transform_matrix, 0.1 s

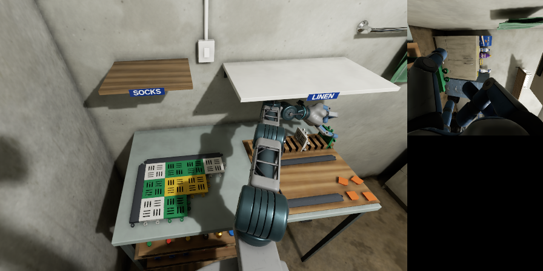R 639 -561 1003, -5 -98 -21, -71 -11 69, 51, tips 0 -87 158, -24 0 96, 0 -17 125, -87 0 158. Base. Camera 23 151 1541, 73 -11 -67, -15 -99 0
matrix: 0.698 -0.714 -0.047 0.639 -0.182 -0.113 -0.977 -0.561 0.692 0.691 -0.209 1.003; gripper: 0.051; thumb: 0.000 -0.087 0.158; index: -0.024 0.000 0.096; middle: 0.000 -0.017 0.125; ring: -0.087 0.000 0.158
base: 0.000 0.000 0.000

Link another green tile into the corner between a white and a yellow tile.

matrix: 0.701 -0.713 -0.035 0.643 -0.173 -0.122 -0.977 -0.562 0.692 0.691 -0.209 1.001; gripper: 0.048; thumb: 0.000 -0.087 0.159; index: -0.023 0.000 0.098; middle: 0.000 -0.020 0.121
